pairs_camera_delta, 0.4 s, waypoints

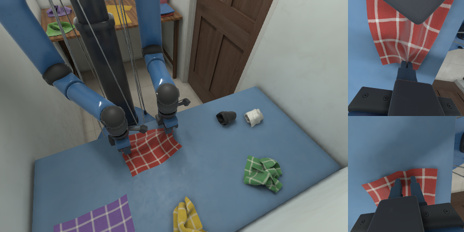R -202 139 728, -2 61 79, -36 -75 56, 23. L -27 62 745, -3 60 80, -40 -74 54, 2. Base. Camera 1444, 2 -61 -79

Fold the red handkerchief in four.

R: position x=+0 y=+5 z=+5 rotation rx=+0.0 ry=-0.1 rz=-0.1 | L: grip=+2
